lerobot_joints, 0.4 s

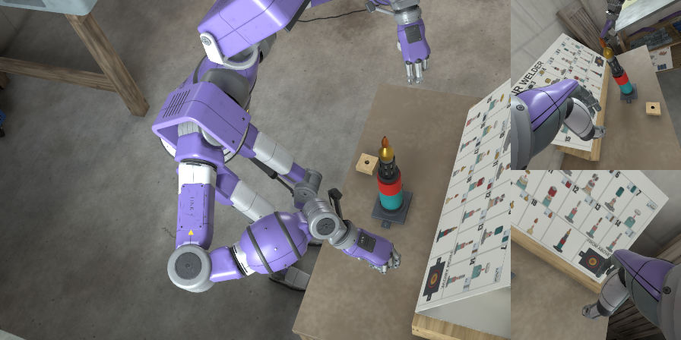R joints 57 73 -39 124 47 -66 49, 471 -292 185, 0 0 -100, 100 0 0, 43, tips 15 7 124, 15 86 125, 7 44 75, -10 40 66. L joints 65 56 -22 122 86 -85 -11, 432 187 282, 0 0 -100, -50 86 0, 30, tips 15 -24 124, 24 -70 126, 7 -69 125, -10 -40 66. Torso joints 432. Base. Camera 709 -817 1527, -38 42 -82, 91 35 -23
{"right_j1.pos": 56.6, "right_j2.pos": 73.3, "right_j3.pos": -38.7, "right_j4.pos": 124.5, "right_j5.pos": 47.2, "right_j6.pos": -66.4, "right_j7.pos": 48.8, "right_grip.pos": 45, "right_thumb_x.pos": 15.1, "right_thumb_y.pos": 6.9, "right_thumb_z.pos": 123.9, "right_index_x.pos": 15.4, "right_index_y.pos": 85.9, "right_index_z.pos": 125.0, "right_middle_x.pos": 6.5, "right_middle_y.pos": 43.7, "right_middle_z.pos": 74.5, "right_ring_x.pos": -9.7, "right_ring_y.pos": 40.0, "right_ring_z.pos": 65.7, "left_j1.pos": 65.4, "left_j2.pos": 56.2, "left_j3.pos": -22.1, "left_j4.pos": 122.3, "left_j5.pos": 85.7, "left_j6.pos": -85.4, "left_j7.pos": -11.1, "left_grip.pos": 31, "left_thumb_x.pos": 15.0, "left_thumb_y.pos": -24.4, "left_thumb_z.pos": 124.4, "left_index_x.pos": 23.8, "left_index_y.pos": -69.6, "left_index_z.pos": 125.8, "left_middle_x.pos": 6.6, "left_middle_y.pos": -69.3, "left_middle_z.pos": 125.0, "left_ring_x.pos": -10.3, "left_ring_y.pos": -40.1, "left_ring_z.pos": 65.5, "t1.pos": 431.6, "forward.pos": 0.0, "left.pos": 0.0, "turn_left.pos": 0.0}

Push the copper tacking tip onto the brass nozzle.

{"done": true}
